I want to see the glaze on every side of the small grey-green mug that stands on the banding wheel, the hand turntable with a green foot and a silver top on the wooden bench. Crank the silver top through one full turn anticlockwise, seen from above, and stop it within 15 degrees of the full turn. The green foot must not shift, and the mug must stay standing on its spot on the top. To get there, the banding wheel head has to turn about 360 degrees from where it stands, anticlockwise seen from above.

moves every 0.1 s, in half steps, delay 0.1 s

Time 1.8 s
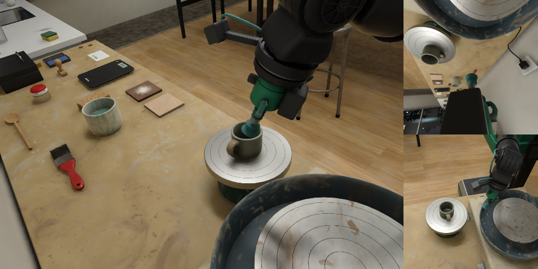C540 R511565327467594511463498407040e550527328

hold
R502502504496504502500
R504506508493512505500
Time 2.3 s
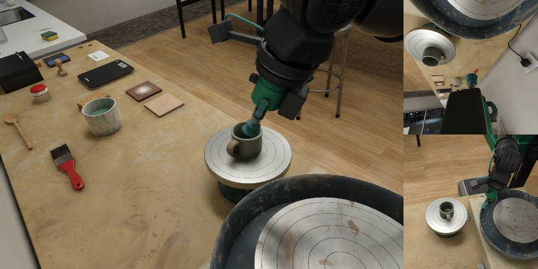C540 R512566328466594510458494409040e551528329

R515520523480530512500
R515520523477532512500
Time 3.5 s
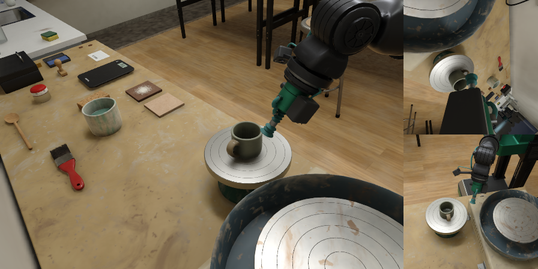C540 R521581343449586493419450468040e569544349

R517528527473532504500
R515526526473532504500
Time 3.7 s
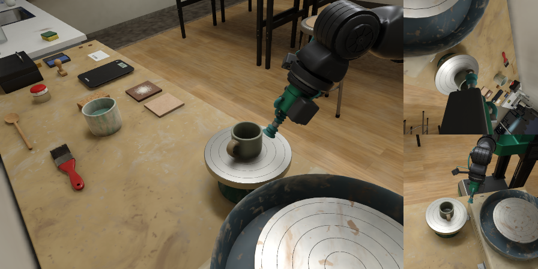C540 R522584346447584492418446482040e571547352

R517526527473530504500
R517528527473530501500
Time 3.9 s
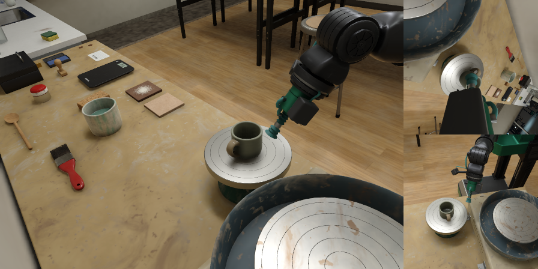C540 R524586348445583490417444497040e574550356

R517530527473532501500
R514528527473532501500
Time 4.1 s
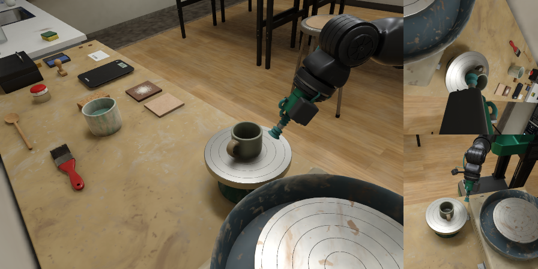C540 R525589351443581488418444511040e577554359

R515528526473530501500
R515528526473530498500
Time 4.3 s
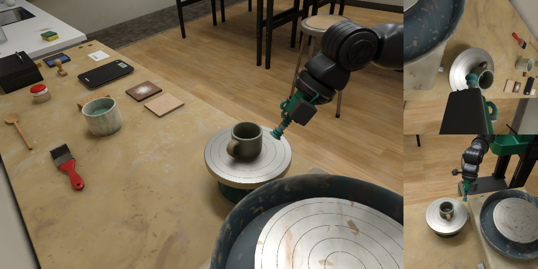C540 R527592354441580486420446526040e579557362

R515528526473530498500
R515528526473530498500
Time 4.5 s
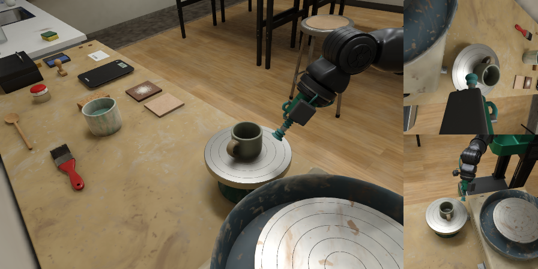C540 R528595357440579485423450540040e581560365

R515528523473530498500
R515528523473530495500
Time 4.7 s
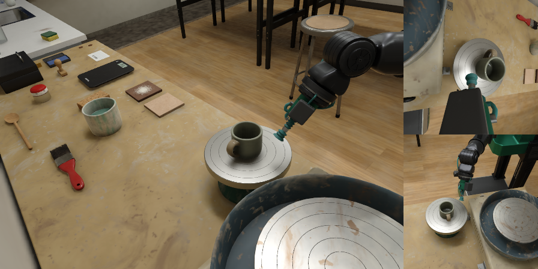C540 R530598359439578484428454552040e584563368

R513524522475530495500
R510520519478526495500
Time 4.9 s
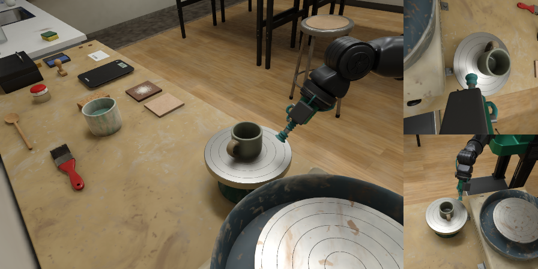C540 R531601361439577483433461564040e585566370

R508516515483520496500
R505512509487514497500
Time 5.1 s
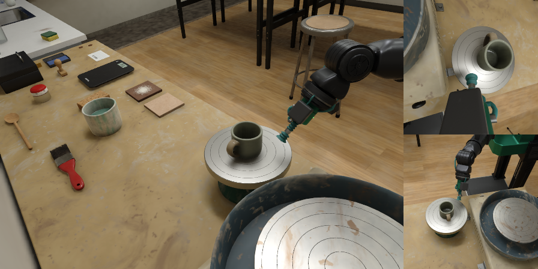C540 R532603363438577483439468572040e587568372

R503508505493510499500
hold
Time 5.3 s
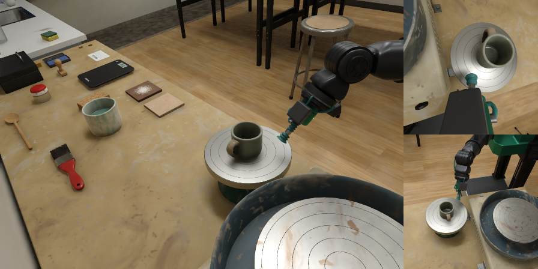C540 R533604364438577482442471576040e587569373

R502500501500502500500
R502500501
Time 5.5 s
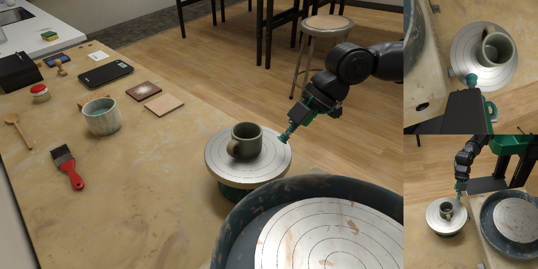C540 R533604364438577483443471577040e588569373

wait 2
R499502502
R502514501497500500500
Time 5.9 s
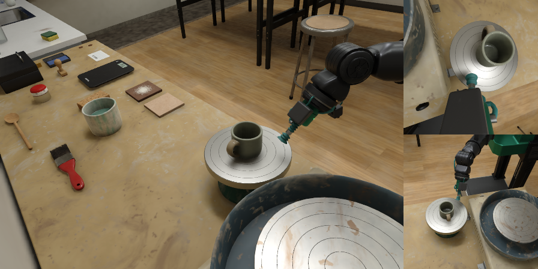C540 R533605364438577483443471577040e588569373

R505526504
R506536502
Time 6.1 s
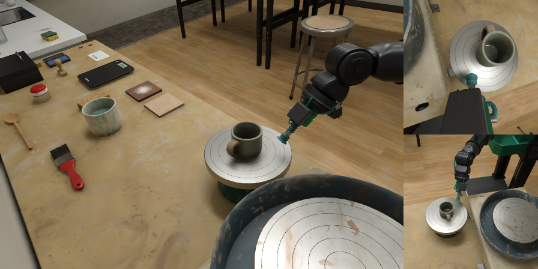C540 R533606364438576482443472577040e588570373

R504538501
R500532500
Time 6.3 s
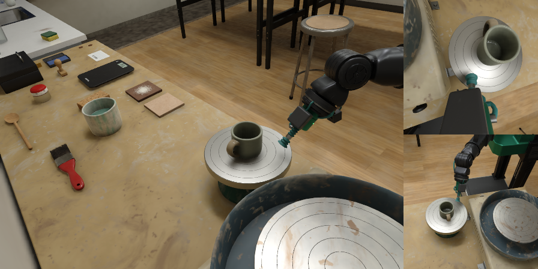C540 R534609365438576482443472578040e589573374

R496522502
R496512507
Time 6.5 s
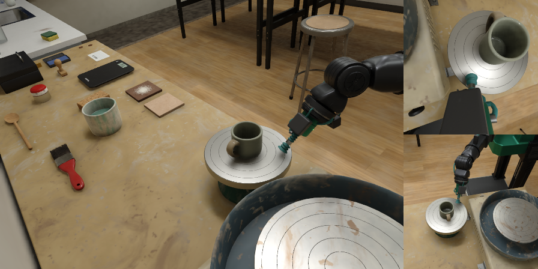C540 R534613365438576482443472578040e589576374

R499504517498500499500
R500502534497498497500
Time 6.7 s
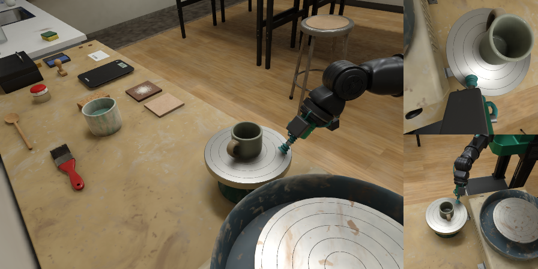C540 R533614365438576482443472578040e588577374

R497502547495498496500
R491502558494496495500
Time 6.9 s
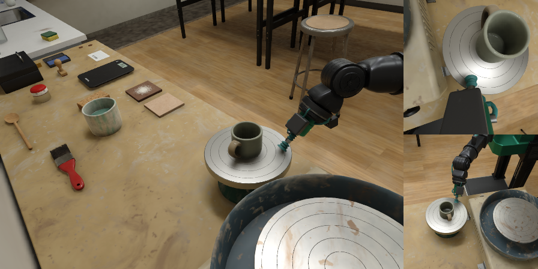C540 R534614368439577481443473578040e588577377

R480502564495496493500
R467504564496494492500
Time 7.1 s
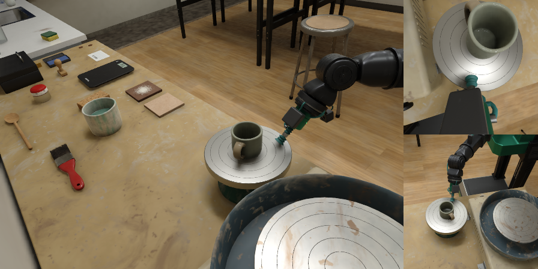C540 R533614374440577479442476578040e587577383

R457504560499494492500
R448504550501492490500
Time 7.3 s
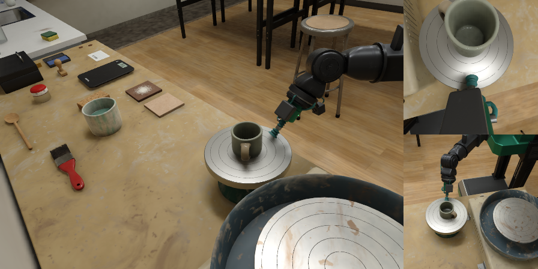C540 R530614380443579477440479577040e582577389

R440504543503492490500
R432504531507490488500
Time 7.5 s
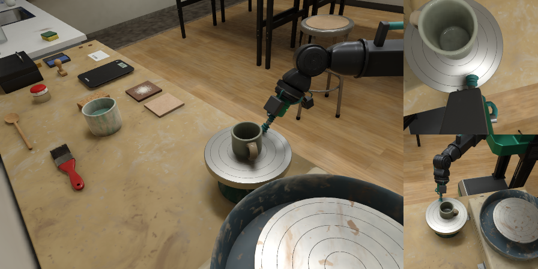C540 R525614386446580475437481575040e576576394

R429504522513490488500
R424504509517488486500
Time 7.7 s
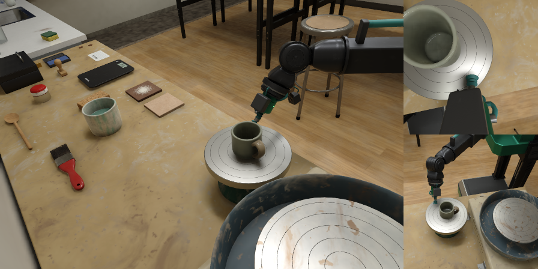C540 R519614389450583475434482573040e567575397

R426506498520486486500
R425506487526486485500
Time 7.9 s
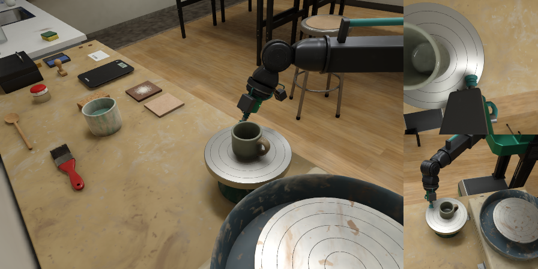C540 R511614390455586478430481569040e558574397

R430506478528486485500
R436504467531490485500
